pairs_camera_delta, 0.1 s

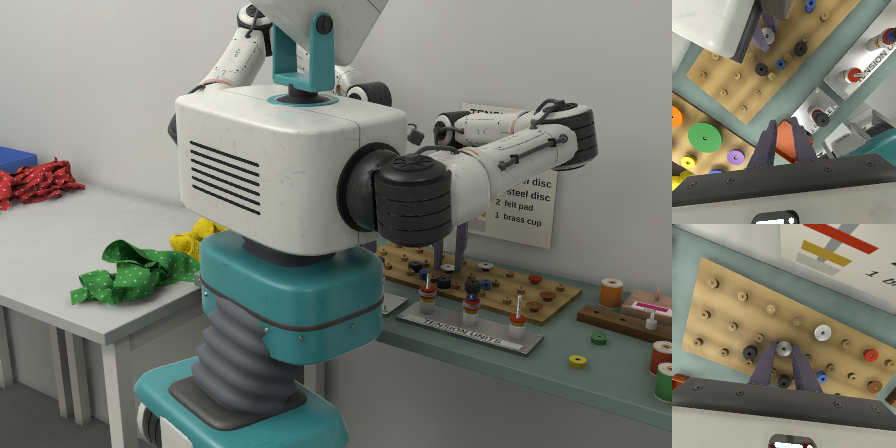R 213 74 1495, 0 94 33, 92 13 -36, 28. L 56 34 1431, 0 95 33, 23 32 -92, 26. Base. Camera 585, 0 -95 -33

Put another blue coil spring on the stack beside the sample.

R: position x=+0 y=-4 z=-2 grip=-8 | L: position x=+1 y=+0 z=+1 rotation rx=+0.0 ry=+0.5 rz=+0.2 | base forward=+0 left=+0 turn_left=+0.0
